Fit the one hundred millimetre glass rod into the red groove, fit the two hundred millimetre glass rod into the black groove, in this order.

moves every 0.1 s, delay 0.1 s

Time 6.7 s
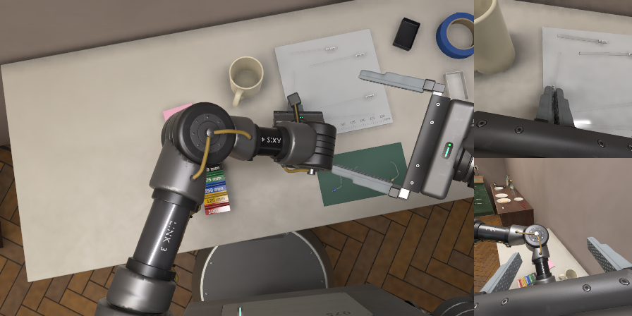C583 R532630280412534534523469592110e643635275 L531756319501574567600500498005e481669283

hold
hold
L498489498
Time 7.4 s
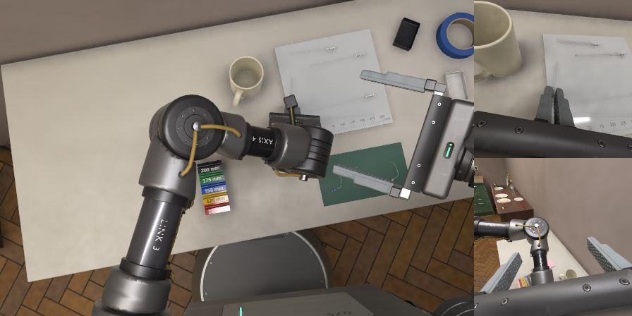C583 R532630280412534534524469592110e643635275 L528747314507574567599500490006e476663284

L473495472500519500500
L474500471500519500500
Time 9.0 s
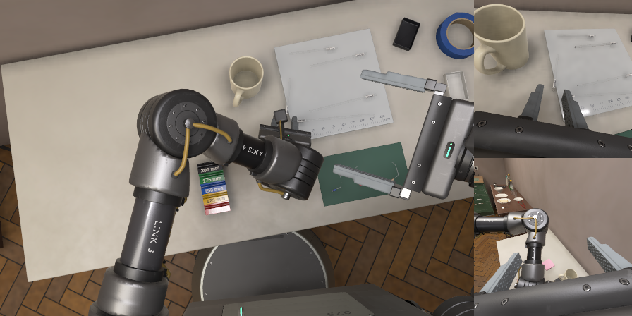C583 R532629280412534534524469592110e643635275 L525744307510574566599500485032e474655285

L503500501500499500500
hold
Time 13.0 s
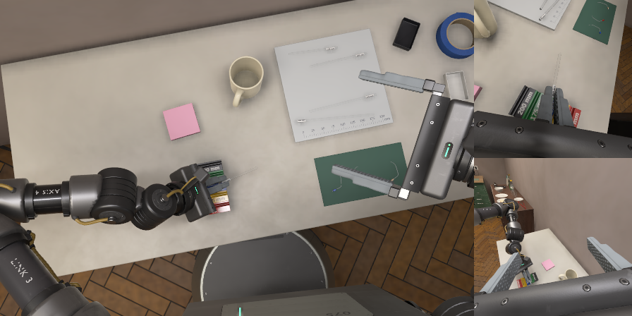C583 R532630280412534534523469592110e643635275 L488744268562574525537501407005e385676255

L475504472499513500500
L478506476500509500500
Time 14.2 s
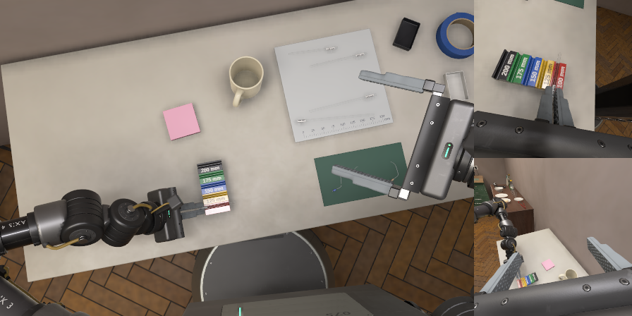C583 R532630280412534534523469592110e643635275 L476751254565575513520500402005e371678235

L500506500
L500504500500500500515
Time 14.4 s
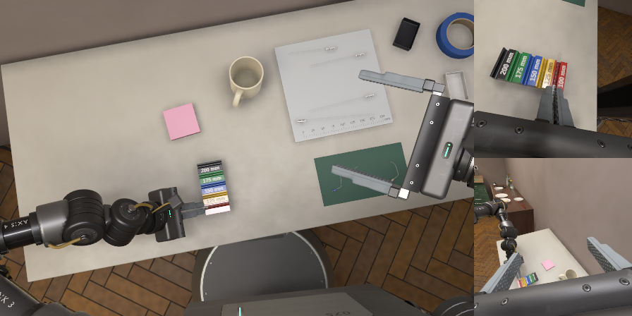C583 R532630280412534534523469592110e643635275 L476753254565575513520500402005e372679235

L500502500500500500513
L500501500
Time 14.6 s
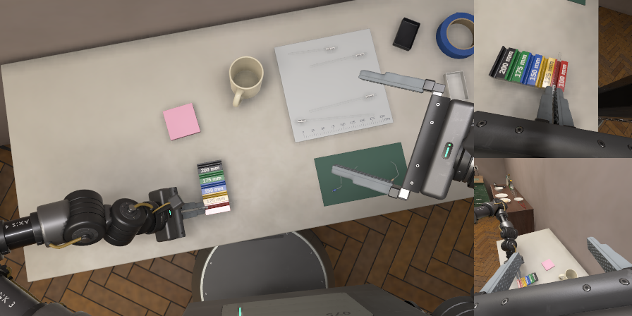C583 R532630280412534534523469592110e643635275 L476753254565575513520500402005e372680235

hold
hold
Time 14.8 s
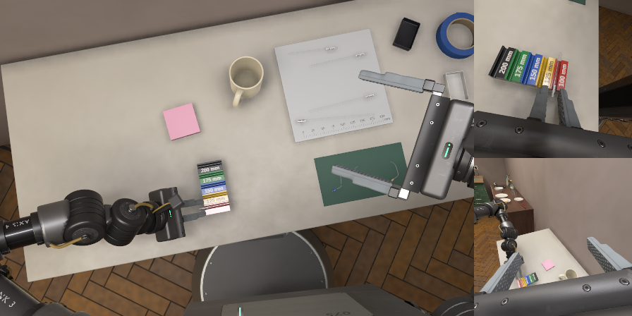C583 R532630280412534534523469592110e643635275 L476754254565575513520500402018e372680235

hold
hold
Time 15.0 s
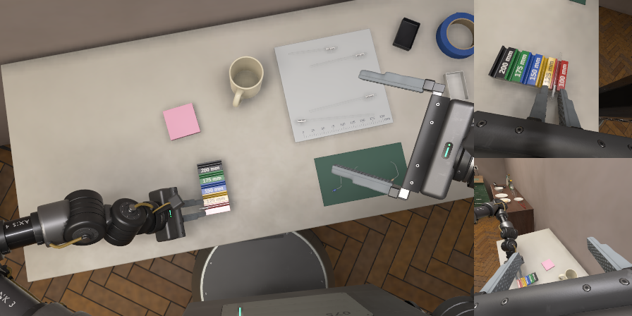C583 R532630280412534534523469592110e643635275 L476754254565575513520500402018e372680235

L499489501500500500514
L500478503e499484504
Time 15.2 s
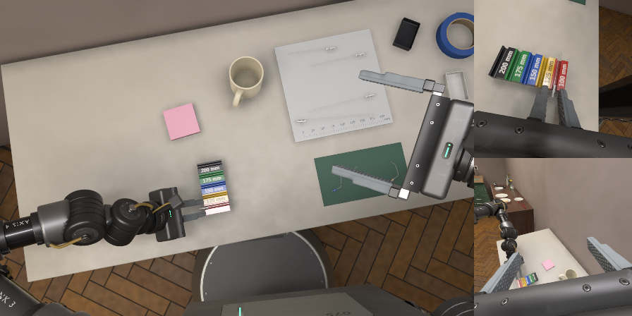C583 R532630280412534534523469592110e643635275 L476753254565575513520500402018e372680235

L509473509e505481517
L519475518500501500500e514482531
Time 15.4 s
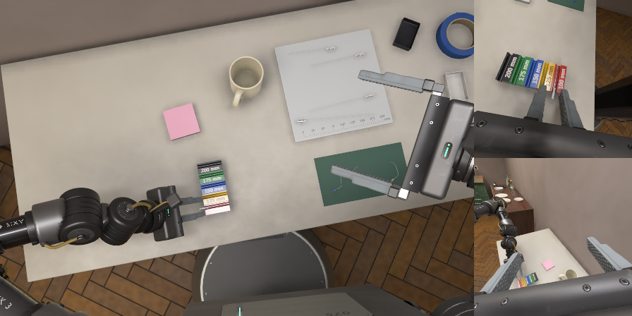C583 R531630280412534534523469592110e643635275 L476747255565575513520500402030e371677235

L530485527500502499500e526489542
L538495531
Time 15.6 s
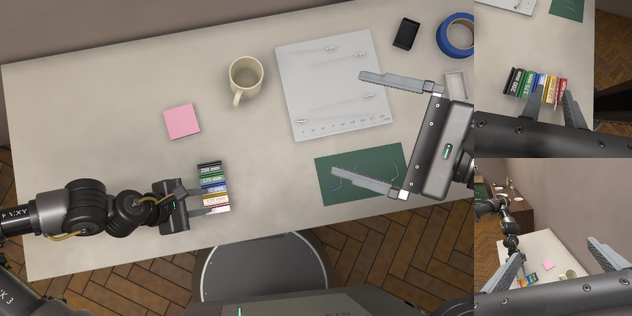C583 R531629280412534534524469592110e643635275 L481742260566574513519500402032e374673242

L541500533500502500500
L541501533500502500500
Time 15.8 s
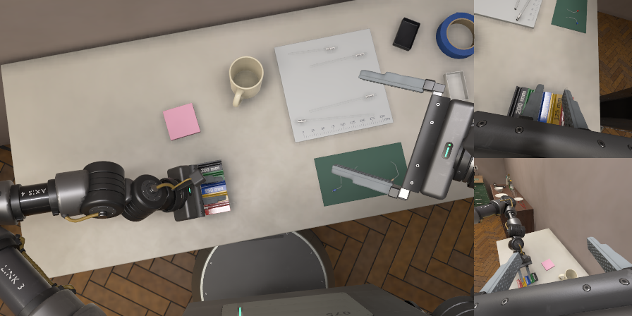C583 R532630281412534534524469592110e643635275 L490742267566574511517500402032e382672252

L540500532500502499500
L540500532501502499500
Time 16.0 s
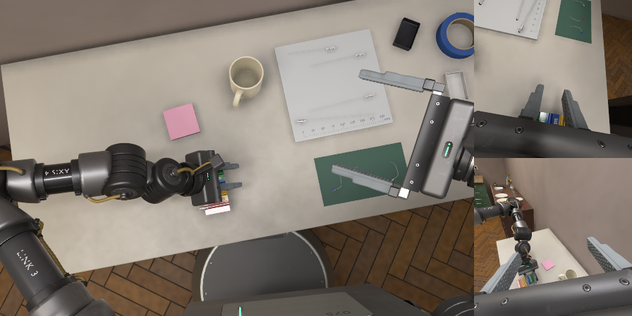C583 R532630281412534534524469592110e643635275 L499742274566574510516499401032e391672262

L540501533501502500500e541498530
L540501533500502500500e542497527
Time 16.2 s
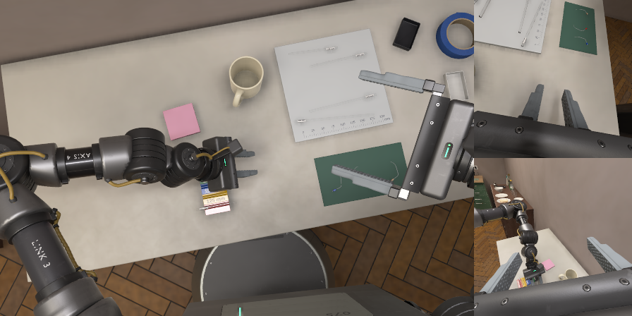C583 R531630280412534534524469592110e643635275 L510743283567574509513500401032e404672272

L540501533500502499500e540500522
L540501532501502499500
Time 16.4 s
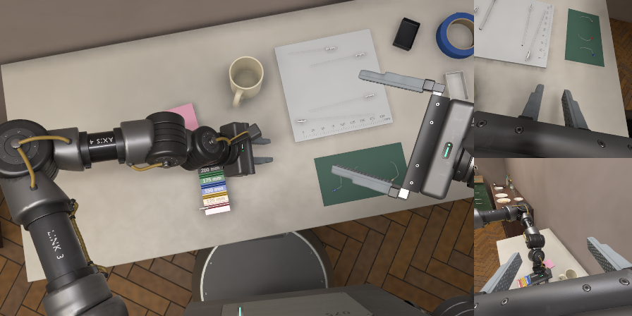C583 R532630281412534534524469592110e643635275 L517743289567574508512499401032e409672275

L537501530
L534501528500501500500
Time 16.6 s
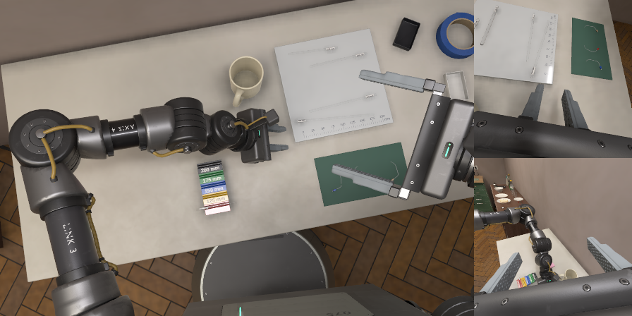C583 R532630280412534534524469592110e643635275 L528743297568573507510500401032e423673281

L529501524
L525500520
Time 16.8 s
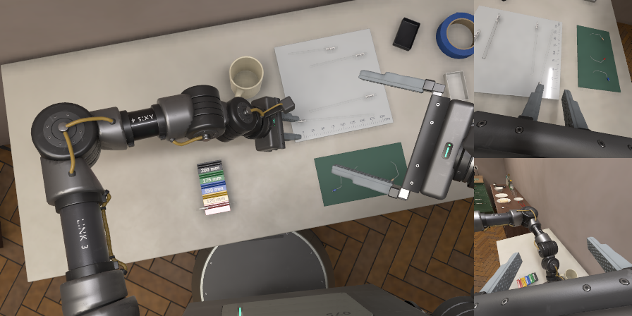C583 R532630280412534534524469592110e643635275 L533743302568573506510499400032e427673282

L520500516501500500500
L515500513
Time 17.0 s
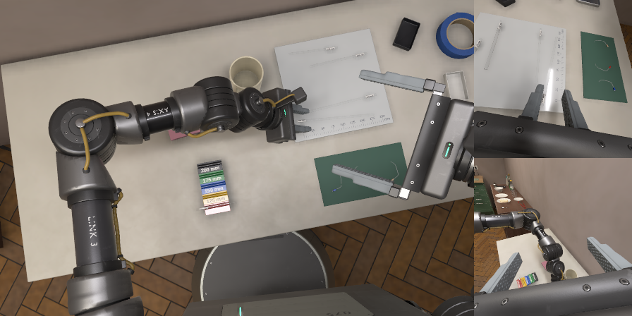C583 R532630281412534534524469592110e643635275 L539743306568573506510499400032e433673284

L508500507
hold
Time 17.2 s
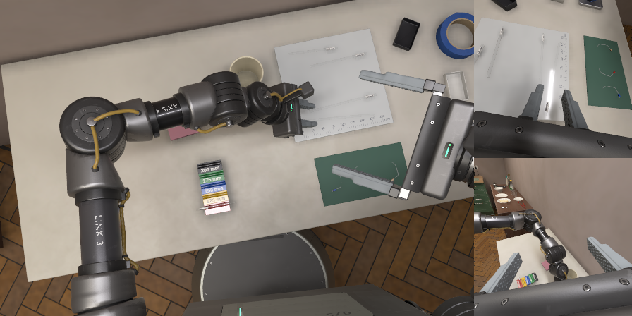C583 R532630280412534534524469592110e643635275 L542743308568573506509500400032e437673285

hold
hold
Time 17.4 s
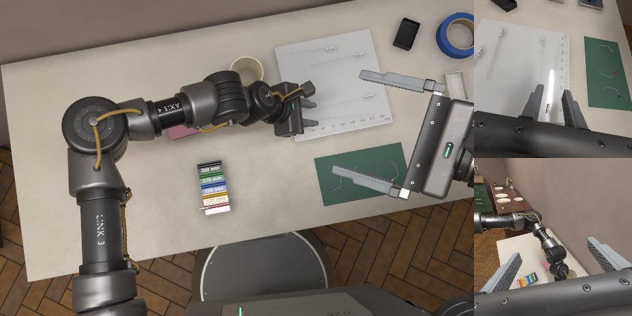C583 R532630280412534534523469592110e643635275 L542743308568573506509500400032e438673285

hold
L508510500500500500486
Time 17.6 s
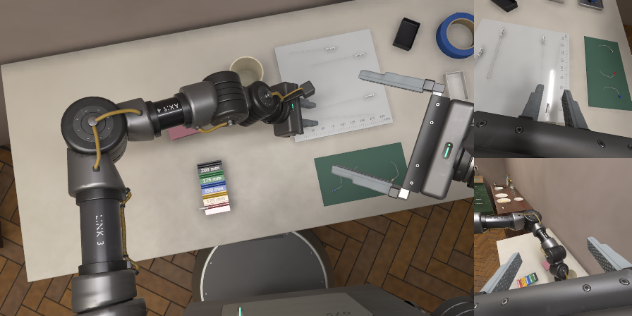C583 R532630280412534534523469592110e643635275 L542743308568573507510500400032e438673285

L515520501
L515523501
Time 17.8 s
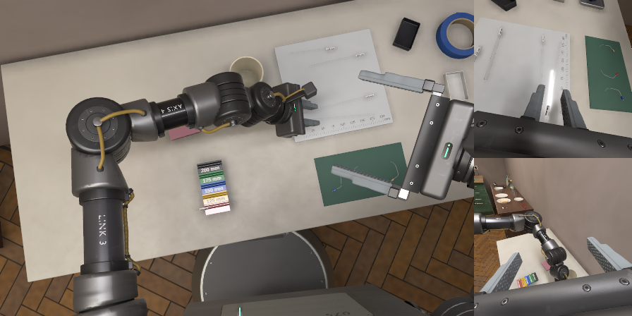C583 R531629280412534534523469592110e643635275 L544747308568573506509500400021e440674285

L510520501
L505517499
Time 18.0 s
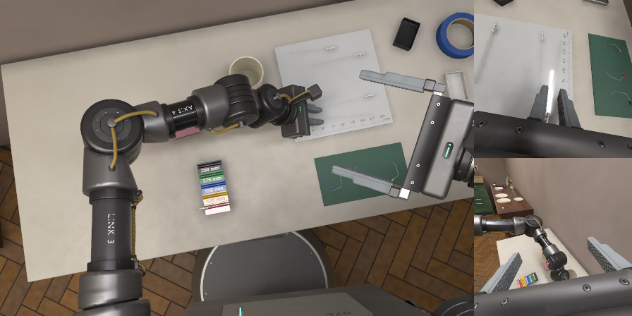C583 R532630281412534534524469592110e643635275 L547751309568573506509500400018e444678285

L501513499
L500507500
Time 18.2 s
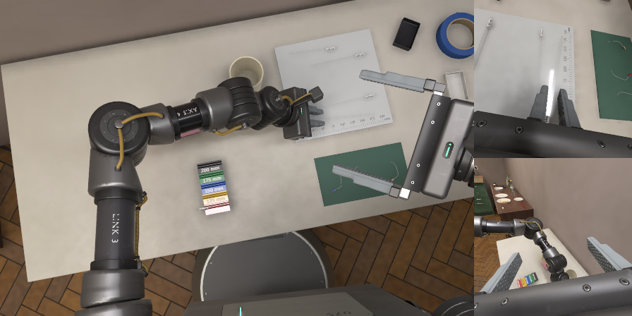C583 R532630280412534534523469592110e643635275 L548755309568573506509500400018e446682284

hold
hold
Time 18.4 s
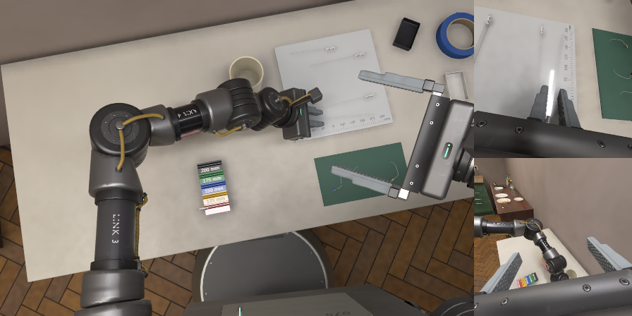C583 R532629280412534534523469592110e643635275 L548756309568573506510500400018e446682284

L500501500500500500482
hold
hold
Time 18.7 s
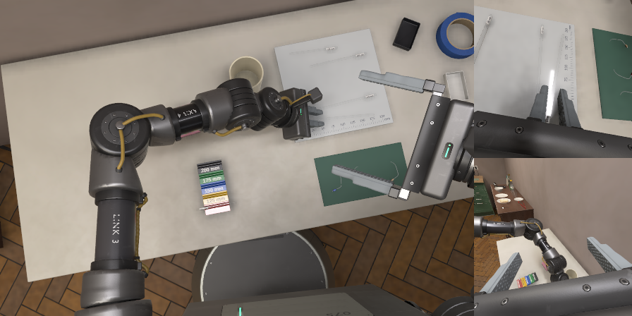C583 R532630280412534534523469592110e643635275 L548756309568573506509500400014e446682284

hold
hold
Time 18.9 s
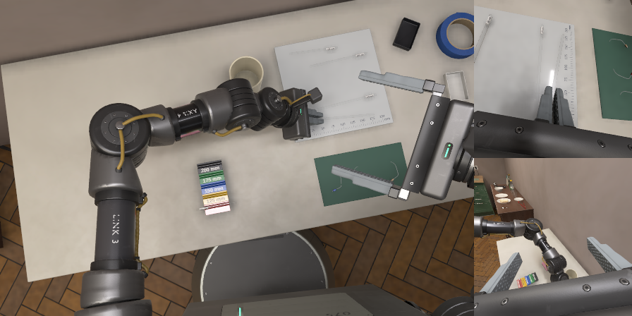C583 R532630280412534534523469592110e643635275 L548756309568573506509500400005e446682284

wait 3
L499490499
L497478498
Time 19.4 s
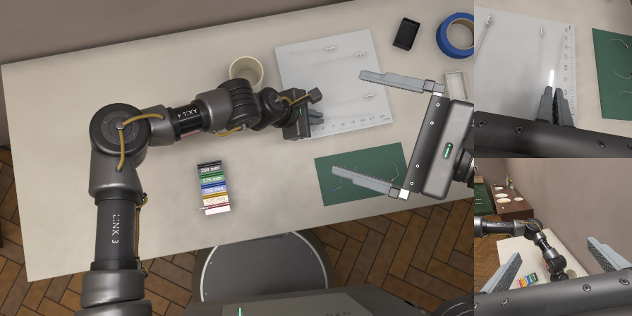C583 R532630280412534534523469592110e643635275 L548756309568573506510500400005e446682284

L489468496
L480466492500499500500
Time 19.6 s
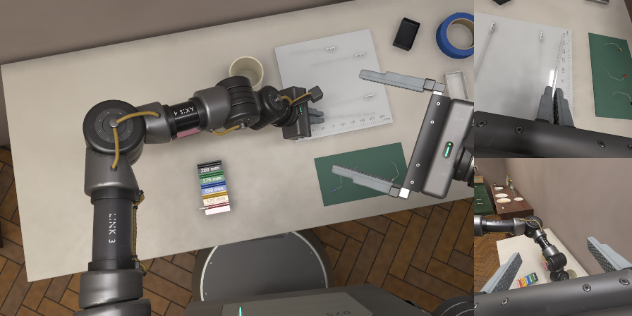C583 R532630281412534534523469592110e643635275 L547750308568573507510500400005e444679285

L468474487e464481496
L457485483500499499500e455487491
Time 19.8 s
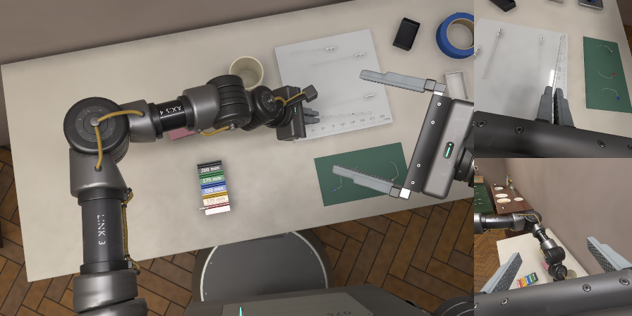C583 R532630280412534534523469592110e643635275 L541742306568573508511501401005e438674285

L452494481499498499500
L450498480499498500500
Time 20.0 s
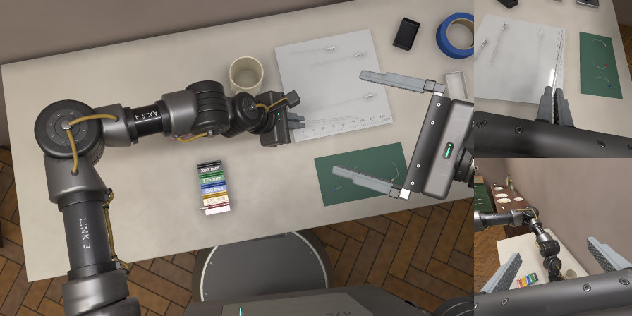C583 R532630280412534534523469592110e643635275 L531740302568573509512501401005e429671283

L451500480
L450501480500499500500
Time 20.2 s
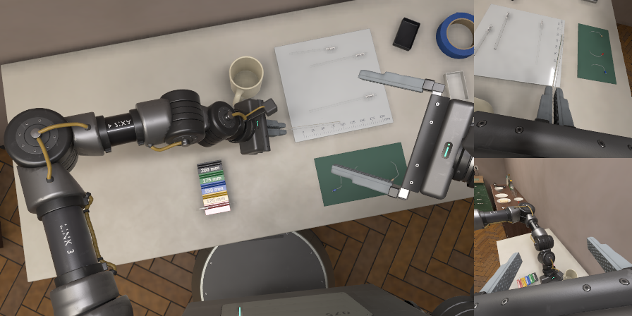C583 R531630281412534534523469592110e643635275 L520740298568573509514500401005e418670279

L451501480500498500500
L451501480499498500500e456497470
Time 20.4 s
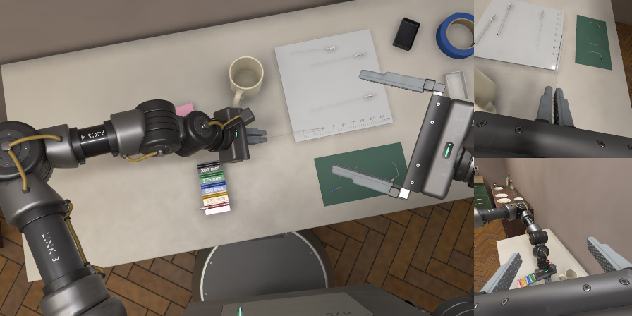C583 R532630280412534534523469592110e643635275 L509740294568573510515500401005e407670274

L450500480499498500500e456494466
L451500480500498500500e457495462
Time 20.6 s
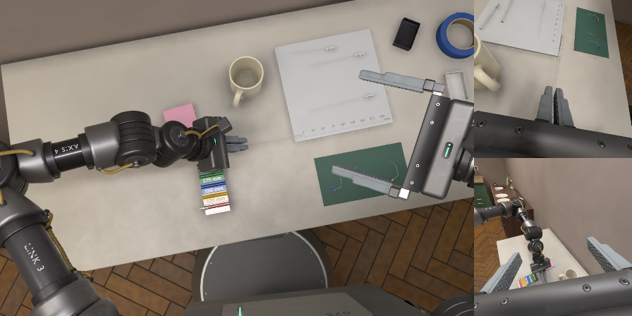C583 R532630280412534534523469592110e643635275 L498740289568573511517500401005e397670267

L454503481e462496462
L458506483499499500500e468500463
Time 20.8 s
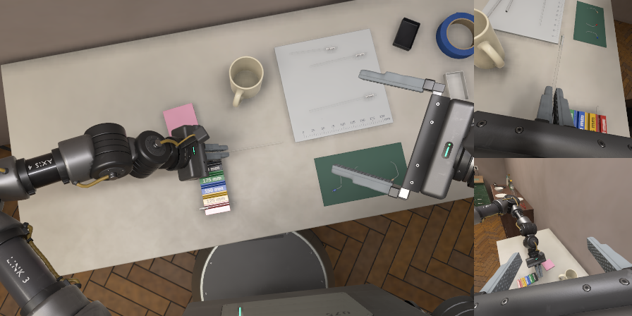C583 R532630280412534534523469592110e643635275 L487740285567573513518500402005e387669259

L465511486e476505468
L472516489e482507474
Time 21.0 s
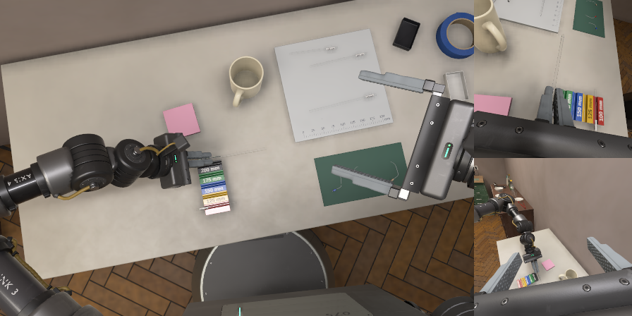C583 R531629280412534534523469592110e643635275 L479741282567573513519500402005e380668250

L481519493e490508484
L489518496
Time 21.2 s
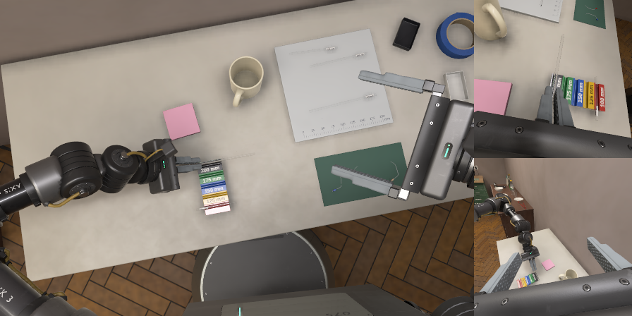C583 R531630280412534534523469592110e643635275 L473745279567573513519500402005e376670244

L495511498
hold
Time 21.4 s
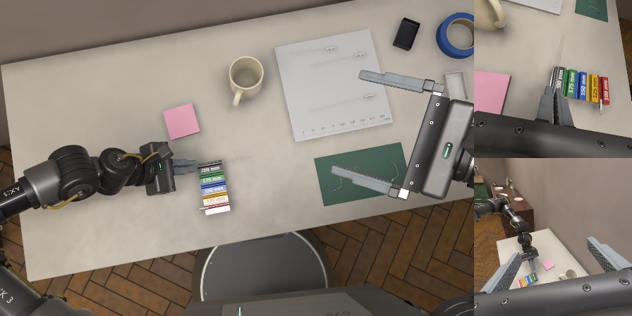C583 R532630280412534534523469592110e643635275 L471749279567573512519499402005e375672242

hold
hold
L501504500501499501500
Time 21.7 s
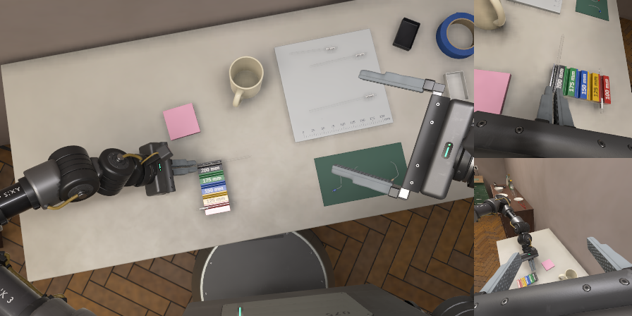C583 R532630280412534534523469592110e643635275 L471749279567573512519499402005e375672242

L501507499
L500508499
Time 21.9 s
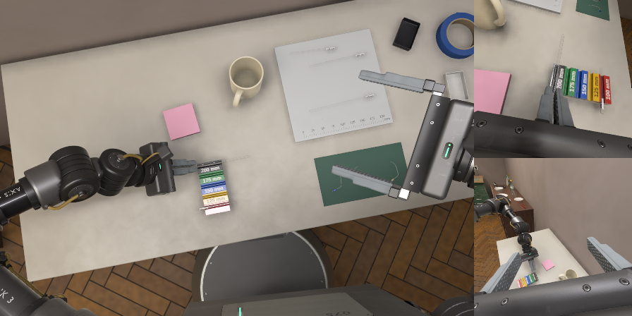C583 R532630280412534534523469592110e643635275 L471750279567573513519500402005e375673242

L499507500
L500506500
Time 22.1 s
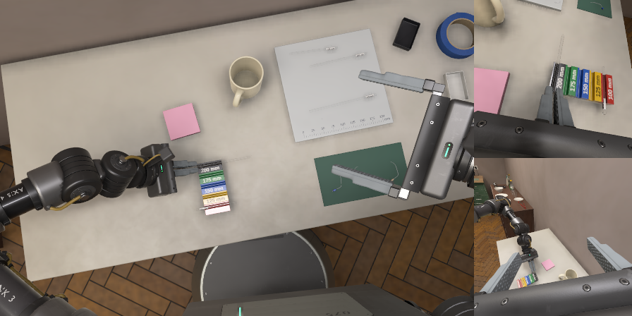C583 R532630280412534534523469592110e643635275 L471752278566573514520500402005e375674242

L500504500500500500514
L500502500500500500513
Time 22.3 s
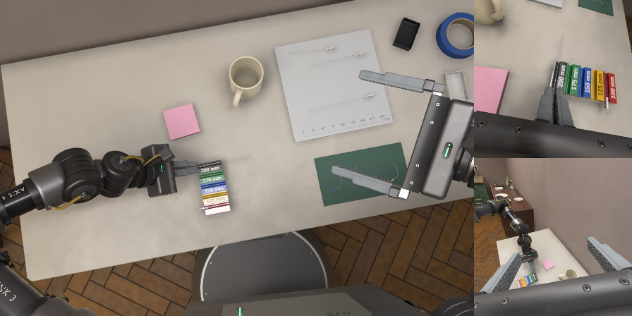C583 R532630280412534534523469592110e643635275 L471753278566573514520500402005e375675242

hold
hold
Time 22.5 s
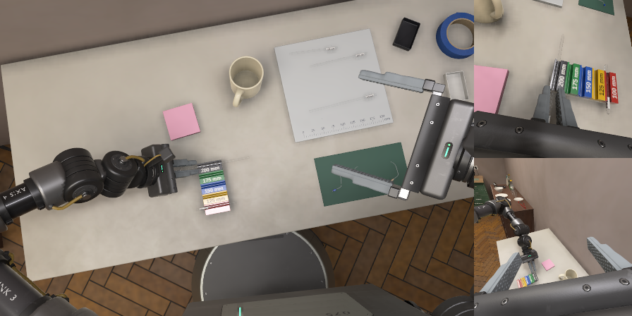C583 R532630280412534534523469592110e643635275 L471754279566573514520500402018e375675242

hold
hold
L498489499
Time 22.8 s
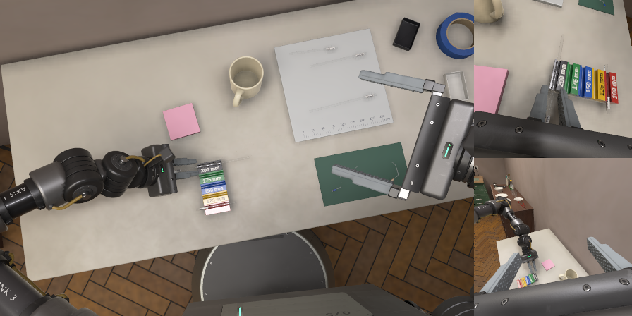C583 R532630280412534534523469592110e643635275 L471754278566573514520500402018e375675243

L495477499500500500540
L490468498500500500540
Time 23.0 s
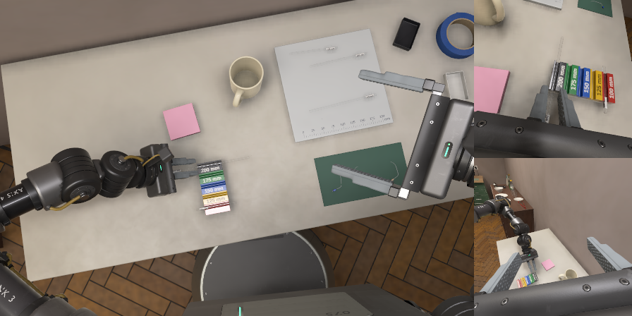C583 R532630281412534534523469592110e643635275 L471750278567573514520500402018e375674242

L487464497500500500540
L484466496500500500529
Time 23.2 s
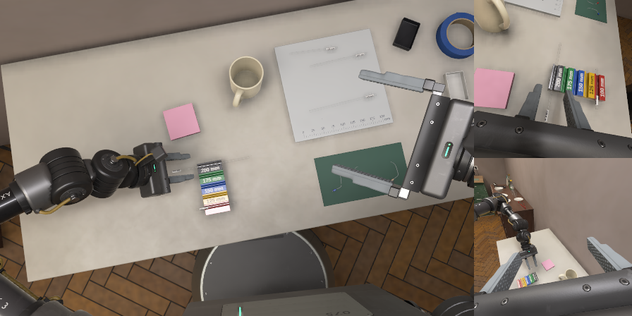C583 R532630280412534534523469592110e643635275 L468743278567573514520501402045e373670239

L484470496e490481482
L485475497e491482484
